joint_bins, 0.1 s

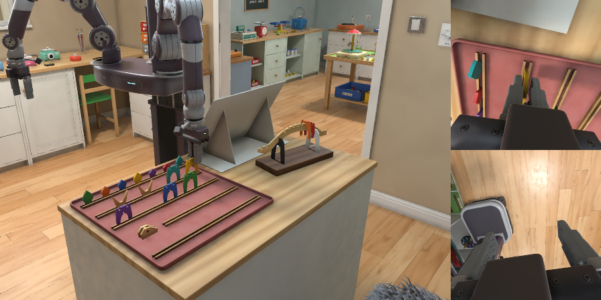R joints 43 24 26 104 0 26 -43, 322 -433 198, 0 0 -100, 0 -100 0, 94. L joints 61 23 59 98 -1 0 114, 187 413 66, 0 0 -100, 12 99 0, 14. Torso joints 783. Base. Camera 1178 1270 650, -74 -54 -39, -59 81 0

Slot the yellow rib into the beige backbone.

128 129 126 130 128 128 128 255 128 124 134 124 128 130 128 0 128 128 128 128
